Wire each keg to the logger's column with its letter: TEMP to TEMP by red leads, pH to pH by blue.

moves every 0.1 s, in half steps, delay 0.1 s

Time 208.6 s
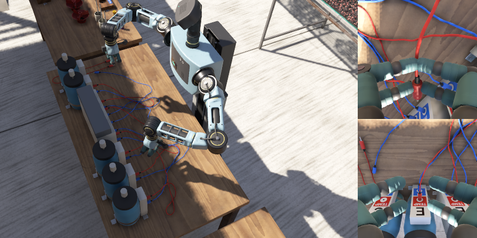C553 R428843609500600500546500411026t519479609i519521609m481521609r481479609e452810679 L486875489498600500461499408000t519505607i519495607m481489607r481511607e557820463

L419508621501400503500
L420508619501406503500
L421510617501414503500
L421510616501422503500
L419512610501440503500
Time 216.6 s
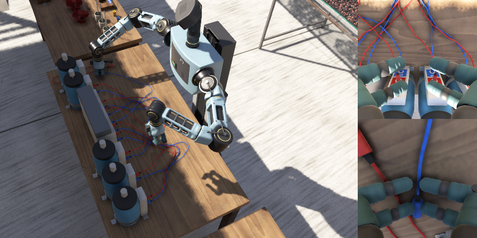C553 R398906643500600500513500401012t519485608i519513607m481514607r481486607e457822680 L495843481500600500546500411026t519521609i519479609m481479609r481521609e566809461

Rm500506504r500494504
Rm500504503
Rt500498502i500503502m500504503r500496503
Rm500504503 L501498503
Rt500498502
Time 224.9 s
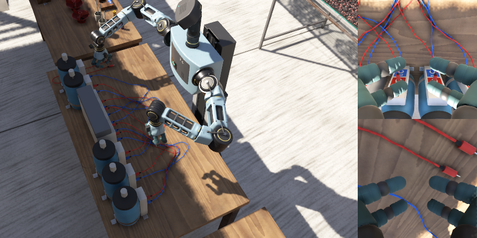C553 R403889647501600500543500590026t519479609i519521609m481521609r481479609e463809689 L495843481500600500546500411026t519521609i519479609m481479609r481521609e566809461

R512512535500376500500
R512516535500384500500
R511518534499398502500
R510524530499426502500
R509530527500454500500
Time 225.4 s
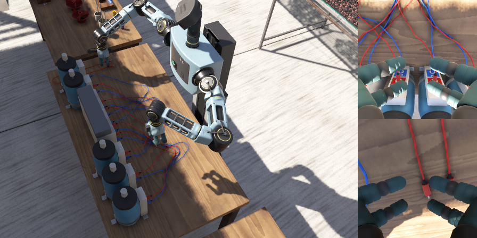C553 R405892653500600500465500594026t519479609i519521609m481521609r481479609e465806690 L495843481500600500546500411026t519521609i519479609m481479609r481521609e566809461

R508524518
hold
hold
R502500501
hold
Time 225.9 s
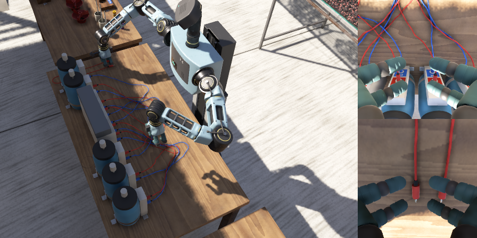C553 R406896656501600500452500588026t519479609i519521609m481521609r481479609e465806691 L495843481500600500546500411026t519521609i519479609m481479609r481521609e566809461

hold
R504520500t500502499i500497499m500497499r500503499
R507540498499502502500t500506497i500491495m500491495r500509495
R508554497t500503499i500495498m500496498r500504498
R505552498t500506497i500490495m500490495r500510495
R505542498500502500500t500498502i500503503m500503503r500497503
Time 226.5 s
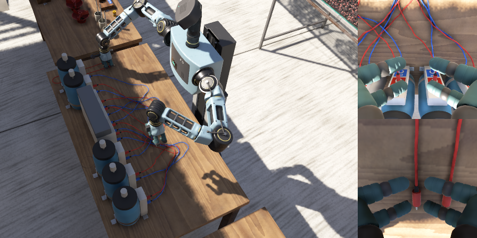C553 R406903656500600500453500588015t519484607i519515606m481515606r481485606e464810689 L495843481500600500546500411026t519521609i519479609m481479609r481521609e566809461

R503530499i500504503m500504503
R503518499
hold
hold
Rt500498501i500503501r500497501
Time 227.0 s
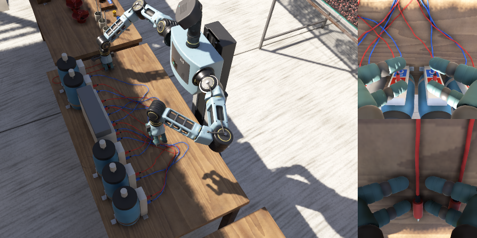C553 R406906656500600500453500588018t519483608i519517608m481517608r481483608e463812689 L495843481500600500546500411026t519521609i519479609m481479609r481521609e566809461

Rm500503502
Ri500503502r500497502
Rt500504501i500497501m500497501r500503501
Rm500496501r500504501
Ri500496501
Rt500504501i500496501m500496501r500504501
Rt500504501i500496501m500498501r500504501
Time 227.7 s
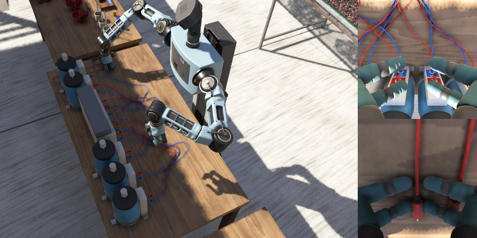C553 R406906656500600500453500588012t519486608i519515608m481514608r481486608e463812689 L495843481500600500546500411026t519521609i519479609m481479609r481521609e565809461

Rt500504501i500496501m500501501r500499501
Rt500505501i500496501
Rt500505500i500495500
Rt500505501
Rt500505501i500496501
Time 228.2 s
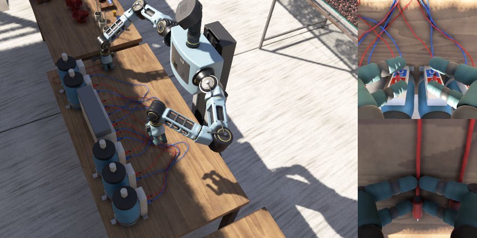C553 R406906656500600500453500588000t519493609i519509609m481514608r481486608e463812689 L495843481500600500546500411026t519521609i519479609m481479609r481521609e565809461

Rt500501501i500498501
Rt500505496i500492494m500491495r500509495
Rt500510490i500484486m500483487r500517487
Rt500513487i500479480m500479481r500521481
R503496499500506500500m500481483
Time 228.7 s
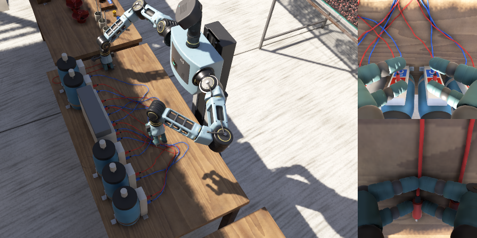C553 R406906656500600500453500589000t519496607i519507607m481511607r481488607e463812689 L495843481500600500546500411026t519521609i519479609m481479609r481521609e565809461

R502478494500514500500r500519484
R501464487500534500500i500482483
R500456483500562500500
R500458478501588498500
R499460474501608498500
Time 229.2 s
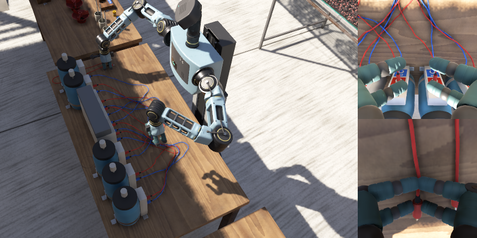C553 R406901653500600500480500598000t519496607i519506607m481511607r481489607e464810689 L495843481500600500546500411026t519521609i519479609m481479609r481521609e566809461

R497464473501620498500
R497466473501626498500
R497468473498628499500
R499470474498628499500
R497472473498628499500t500511490
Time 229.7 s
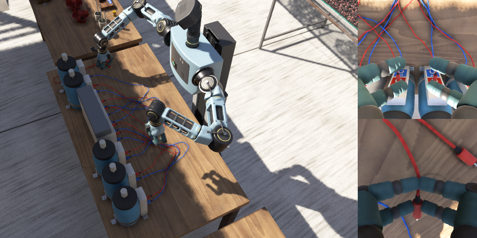C553 R405894648501600499561500579000t519496607i519506607m481511607r481489607e463809689 L495843481500600500546500411026t519521609i519479609m481479609r481521609e566809461

R497472473499626497500e491498495
R497474473499628497500
R496474473498628499500
R497476473498628499500
R496476471498628499500
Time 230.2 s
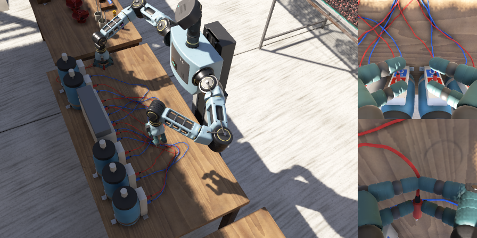C553 R404889642500600498600500503000t519496607i519506607m481511607r481489607e462809688 L495843481500600500546500411026t519521609i519479609m481479609r481521609e566809461

R495474468498628499500
R492474465500628500500
R490474464500620500500
R490478464500608500500
R486482465499586502500
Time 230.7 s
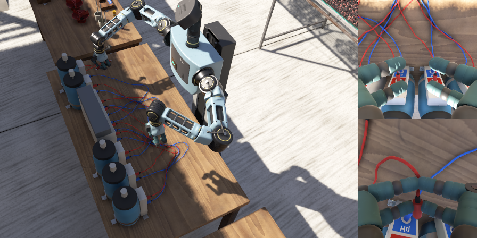C553 R402884636498600498568500427000t519496607i519506607m481511607r481489607e460811686 L495843481500600500546500411026t519521609i519479609m481479609r481521609e566809461

R480486462499558502500
R481492467499532502500
hold
R493498491
R499498497
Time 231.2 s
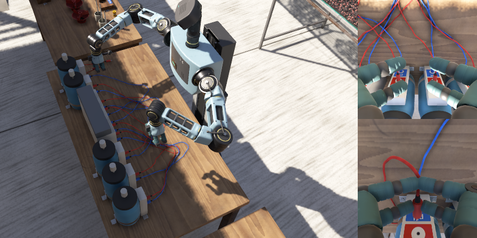C553 R399883630497600499546500411000t519496607i519506607m481511607r481489607e457815682 L495843481500600500546500411026t519521609i519479609m481479609r481521609e566809461

hold
hold
R486496491500498500500
R470494482500496500500
R463494479500494500500
R467496481
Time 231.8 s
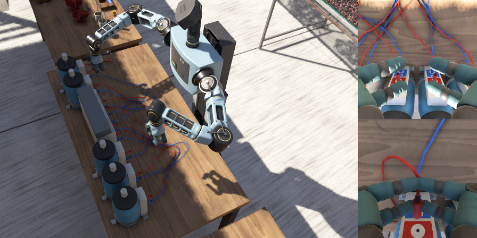C553 R396882628497600498547500412000t519496607i519506607m481511607r481489607e454817679 L495843481500600500546500411026t519521609i519479609m481479609r481521609e566809461

R475498486499496502500
R481498488
R482498491
R480498490
R475498486
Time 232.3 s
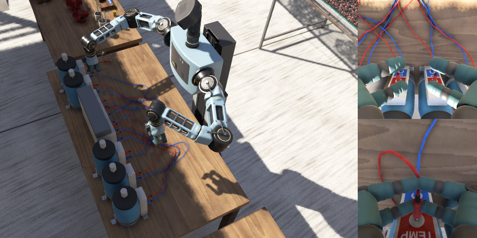C553 R391882626497600498549500413000t519496607i519506607m481511607r481489607e452819675 L495843481500600500546500411026t519521609i519479609m481479609r481521609e566809461

R470500482
R473500486
R479500488
R494500498
R505500504
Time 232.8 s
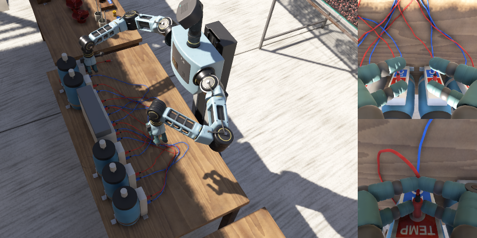C553 R388882625496600498549500413000t519496607i519506607m481511607r481489607e450820672 L496843482499600500546500411026t519521609i519479609m481479609r481521609e565809461

R505500504
R506500502
hold
hold
hold
hold
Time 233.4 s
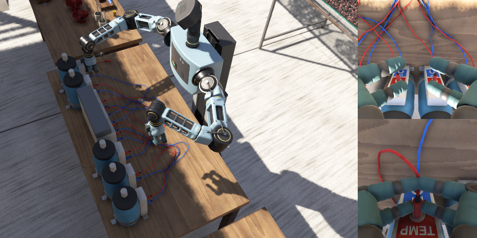C553 R389882625496600498549500413000t519496607i519506607m481511607r481489607e451820674 L495843481500600500546500411026t519521609i519479609m481479609r481521609e566809461

R500500500t500509492i500484485m500483486r500516486
R498500499t500499497i500495494m500493494r500507494
Rt500488501i500509500m500505500r500495500
R500500500t500484502i500515502m500510502r500491502
R502498501t500484503i500517503m500510502r500490502
R504492501t500491501i500512502m500509502r500492502
R511474504500496500500t500497501i500505501m500503501r500496501
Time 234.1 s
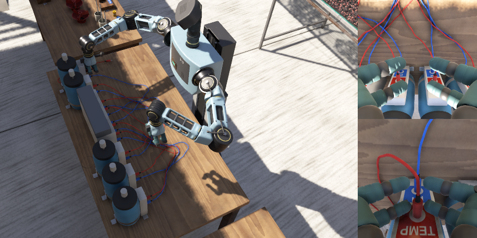C553 R389882625496600498549500413024t519480609i519519609m481520608r481481609e451820673 L495843481500600500546500411026t519521609i519479609m481479609r481521609e566809461

R520454510500488500500i500501500r500499500
R530446516500464500500t500501500i500499500
R539450526501438498500
R540468541501410498500
R536488557501392498500
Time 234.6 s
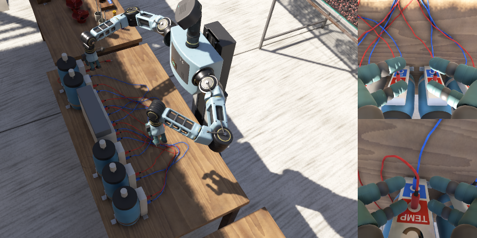C553 R393874627497600498567500426027t519479609i519522609m481522609r481478609e454815680 L495843481500600500546500411026t519521609i519479609m481479609r481521609e566809461

R528504566501380498500
R520514570503376499500
R515516568503374499500
R509518566502374501500
R507520565502374501500
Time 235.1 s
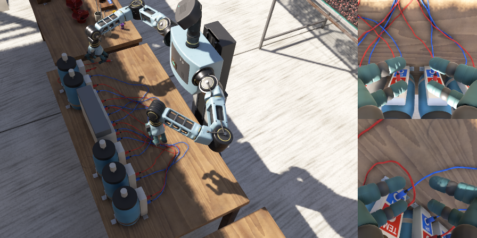C553 R398875640500600497600500499027t519479609i519521609m481521609r481478609e460809687 L495843481500600500546500411026t519521609i519479609m481479609r481521609e566809461

R506522562502374501500
R506522562502372501500
R505522564501372503500
R505524566501372503500
R506526569501374503500
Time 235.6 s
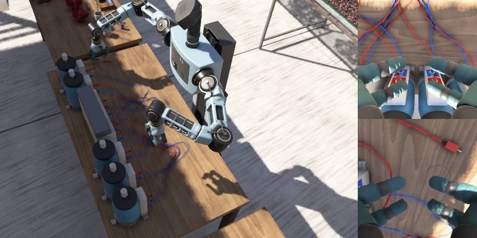C553 R399880653501600499564500577027t519479609i519521609m481521609r481478609e464805690 L495843481500600500546500411026t519521609i519479609m481479609r481521609e566809461

R506528569501376503500
R506532569501380503500
R505538560501396503500
R506546547501416503500
R504554527499446502500
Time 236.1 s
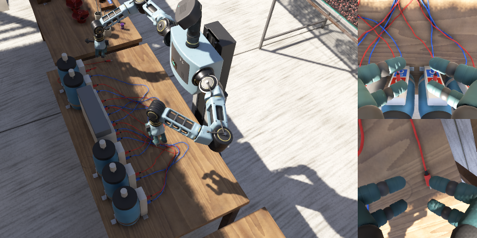C553 R400886666501600500488500599027t519479609i519521609m481521609r481478609e466803691 L495843481500600500546500411026t519521609i519479609m481479609r481521609e566809461

R504558512
R503546503
hold
hold
hold
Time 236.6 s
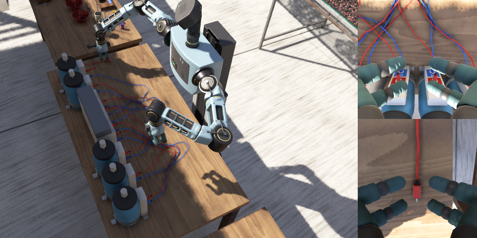C553 R400896669500600499471501596027t519479609i519521609m481521609r481478609e465806691 L495843481500600500546500411026t519521609i519479609m481479609r481521609e566809461

hold
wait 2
R503520499t500502499i500497499m500497499r500503499
R504540500502504501500t500506497i500490495m500490495r500510495
R506552500t500503499i500496498m500496498r500504498
R504552500500504500500t500507496i500489494m500489494r500511494
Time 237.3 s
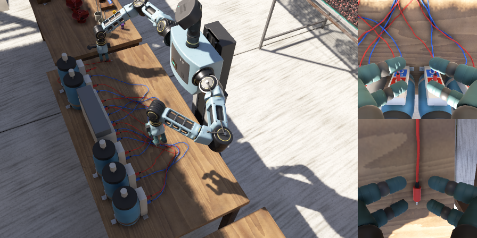C553 R400899669500600500472500596019t519482607i519517607m481517607r481483607e464809690 L495843481500600500546500411026t519521609i519479609m481479609r481521609e566809461

R503540499t500498502i500503503m500503503r500497503
R503530499m500504503
hold
hold
Ri500503501r500498501
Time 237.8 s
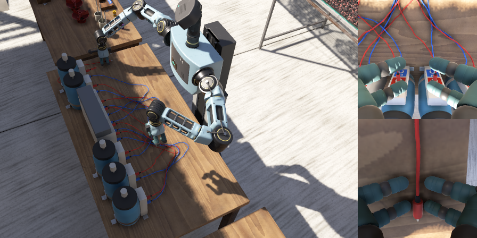C553 R400906668500600500473500596019t519482608i519517608m481517608r481483608e463812688 L495843481500600500546500411026t519521609i519479609m481479609r481521609e566809461

R502506501t500499501r500498501
Rm500502501r500497501
Ri500503502m500503502r500497502
Rt500504501i500496501m500496501r500504501
Rr500504501
Rt500504501
Rt500504501i500496501m500496501r500504501
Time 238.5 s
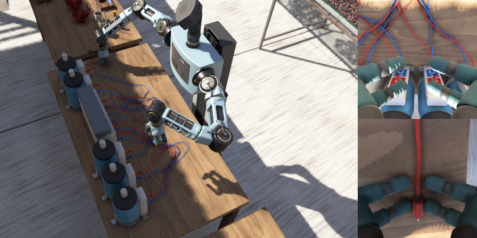C553 R400906668500600500473500596014t519485609i519515608m481515608r481485608e463812688 L495843481500600500546500411026t519521609i519479609m481479609r481521609e565809461

Rt500504501i500496501m500498501r500504501
Rt500504501i500496501m500501501r500499501
Rt500505500i500495500
Rt500505500i500495500
Rt500505500i500495500
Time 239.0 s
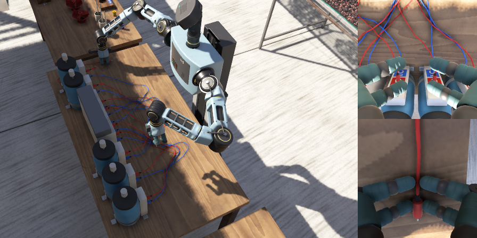C553 R400906668500600500473500596002t519492609i519509609m481514608r481486608e463812688 L495843481500600500546500411026t519521609i519479609m481479609r481521609e565809461

R504506501t500505501
Rt500501500i500499500r500500501
Rt500505496i500491494m500491495r500509495
Rt500510491i500483486m500483487r500517487
Rt500513487i500479480m500479481r500521481
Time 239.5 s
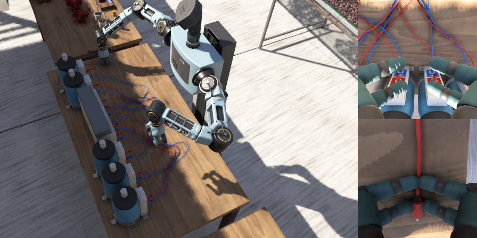C553 R400906668500600500473500596000t519494608i519508608m481513608r481488608e463812688 L495843481500600500546500411026t519521609i519479609m481479609r481521609e565809461

R504486501m500480482r500519482
R503454499t500512489m500481483r500519483
R504418495500508500500i500482482
R508390486500520500500
R519388462500538500500
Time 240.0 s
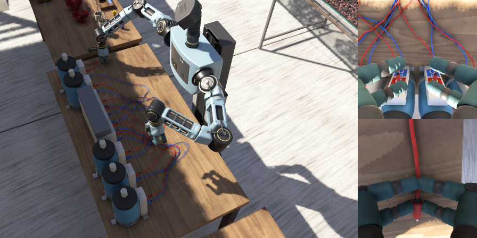C553 R400901668500600500474500597000t519495607i519506608m481511607r481489607e464809690 L494843481500600500546500411026t519521609i519479609m481479609r481521609e566809461

R532402429501556498500
R542424401501572498500
R549442382499584497500
R555454373499594497500
R556462370499600497500
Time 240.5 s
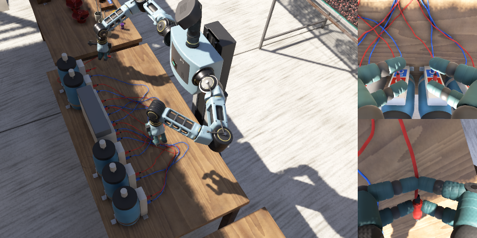C553 R407882652500600500518500598000t519495607i519506608m481511607r481489607e467802692 L495843481500600500546500411026t519521609i519479609m481479609r481521609e565809461

R557468368499606497500
R557474368498610499500e464540471
R557478368498614499500e459546463
R557482368498616499500e453550454
R557488368496616499500
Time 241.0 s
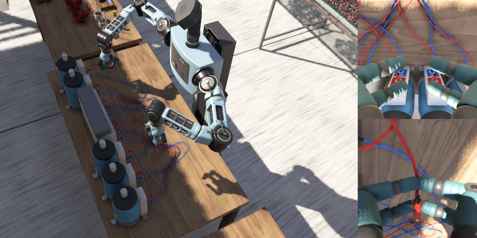C553 R416877628500600499575500566000t519495607i519506608m481511607r481489607e462807688 L495843481500600500546500411026t519521609i519479609m481479609r481521609e566809461

R557492368496616499500
R555496367498616499500
R558500366498614499500
R558502366498612499500
R558504366497608501500
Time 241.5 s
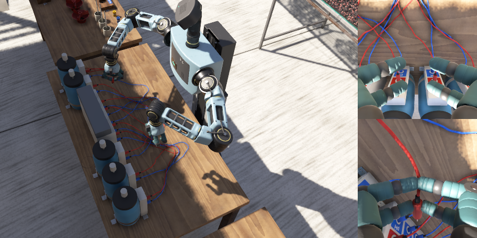C553 R428875598499600498599500485000t519495607i519506607m481511607r481489607e450823670 L495843481500600500546500411026t519521609i519479609m481479609r481521609e566809461

R557506368497604501500
R557508368497598501500
R557510368497590501500
R555510369497582501500
R550514369497564501500
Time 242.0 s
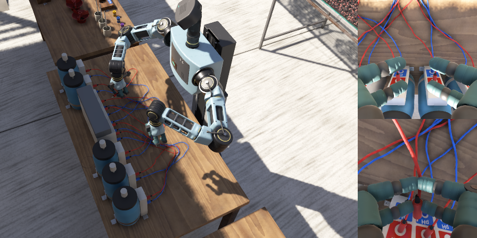C553 R439877571498600499567501425000t519495607i519506607m481511607r481489607e445836644 L495843481500600500546500411026t519521609i519479609m481479609r481521609e566809461

R542518373497542501500
R525522385497524501500
R504524405
R491520434
R489514466
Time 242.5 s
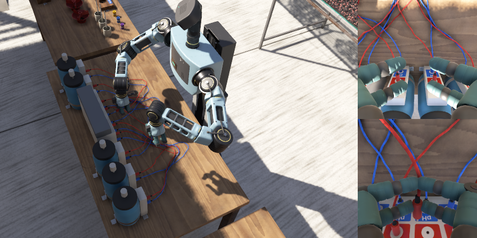C553 R444881547497600499546501411000t519495607i519506607m481511607r481489607e447839622 L495843481500600500546500411026t519521609i519479609m481479609r481521609e566809461

hold
hold
hold
hold
hold
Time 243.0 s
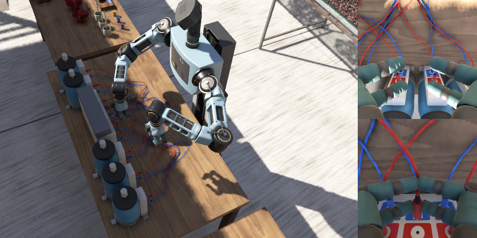C553 R443882544497600499546500411000t519495607i519506607m481511607r481489607e447839621 L495843481500600500546500411026t519521609i519479609m481479609r481521609e566809461

hold
hold
R500498504
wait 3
R483498494500498500500
R467498485500496500500
R460496481
R465498485499496502500
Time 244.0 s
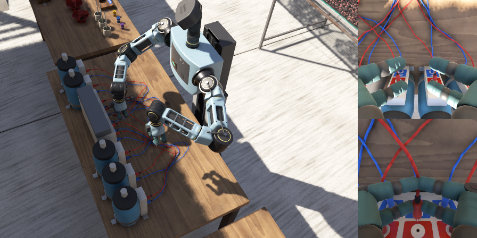C553 R441882543497600499546500411000t519495607i519506607m481511607r481489607e447838620 L495843481500600500546500411026t519521609i519479609m481479609r481521609e566809461

R473498487
R478498490
R481498493
R481498493
R475498488
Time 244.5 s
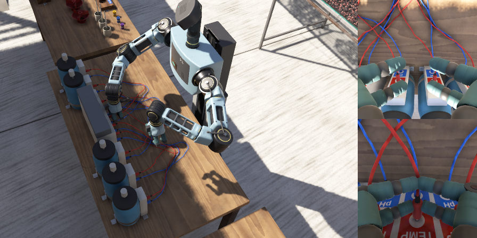C553 R435882540496600498548500412000t519495607i519506607m481511607r481489607e447835617 L495843481500600500546500411026t519521609i519479609m481479609r481521609e566809461

R469500486
R473500487
hold
R492500499
R500500504
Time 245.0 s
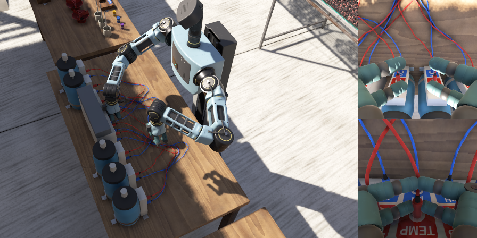C553 R433882539496600498548500412000t519495607i519506607m481511607r481489607e447835615 L496843482499600500546500411026t519521609i519479609m481479609r481521609e565809461

R502500505
hold
hold
R501500503
hold
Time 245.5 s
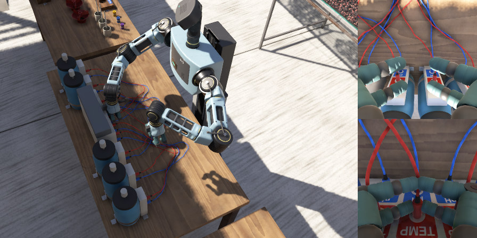C553 R433882539496600498548500412000t519495607i519506607m481511607r481489607e446835616 L495843481500600500546500411026t519521609i519479609m481479609r481521609e565809461

hold
R491500496
R483500494
R481500493
R481500493
R481500493
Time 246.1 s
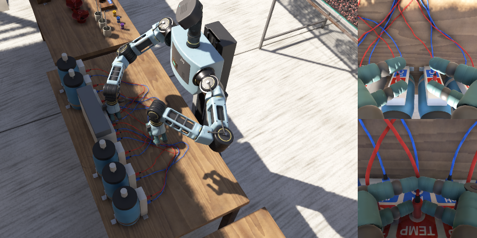C553 R433882539496600498548500412000t519495607i519506607m481511607r481489607e447834615 L496843482499600500546500411026t519521609i519479609m481479609r481521609e565809461

R483500494
R492500499
R499500502
R501500503
hold
